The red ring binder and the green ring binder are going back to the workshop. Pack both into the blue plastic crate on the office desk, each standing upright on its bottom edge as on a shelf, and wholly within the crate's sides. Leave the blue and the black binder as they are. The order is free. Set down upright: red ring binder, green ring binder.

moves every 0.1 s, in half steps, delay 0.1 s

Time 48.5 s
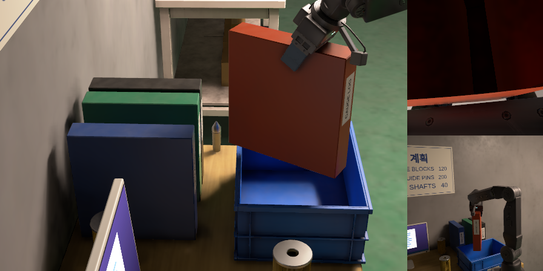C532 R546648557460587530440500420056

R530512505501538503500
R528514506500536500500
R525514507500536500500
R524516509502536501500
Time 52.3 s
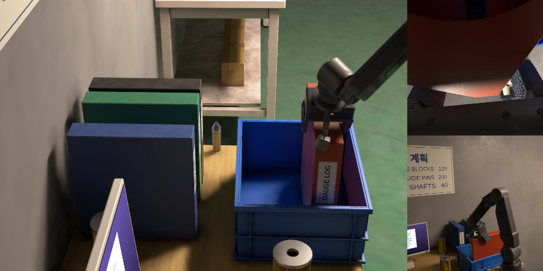C532 R563689563503586550400500507076

R500430500
R500448500
R500472500
R500490500
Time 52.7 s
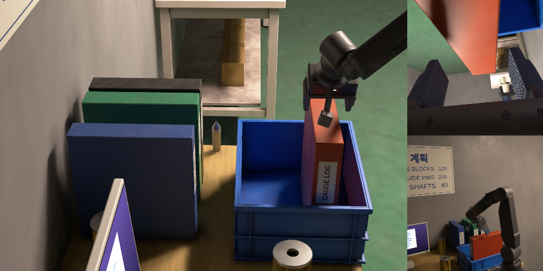C532 R563676563503586550400500506076

hold
hold
R490498505500496500485
R477496509500488500500
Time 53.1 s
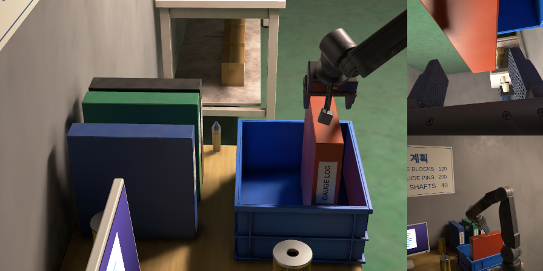C532 R563675563503586550400500506076

R463494512499478502500
R453492516501470503500
R445492520502466501500
R441492520502464501500
